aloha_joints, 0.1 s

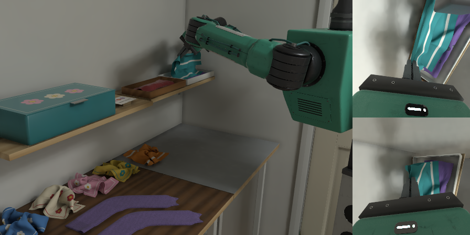R joints 71 5 -23 57 16 -79 -99, 911 -175 439, 70 3 -71, -64 -42 -65, 3. L joints 101 -1 -98 51 63 -71 -9, 859 -27 440, 68 12 -72, -66 -34 -67, 2. Torso joints 738. Base. Camera -526 1200 689, 72 -63 -30, -65 -76 3
[1.755, -0.015, -1.715, 0.892, 1.104, -1.236, -0.152, 0.02, 1.236, 0.091, -0.408, 1.001, 0.278, -1.386, -1.720, 0.03, 0.738, 0.000, 0.000, 0.000]

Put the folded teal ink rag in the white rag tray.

[1.735, -0.026, -1.716, 0.845, 1.097, -1.210, -0.176, 0.00, 1.246, 0.077, -0.413, 0.940, 0.272, -1.337, -1.724, 0.01, 0.738, 0.000, 0.000, 0.000]
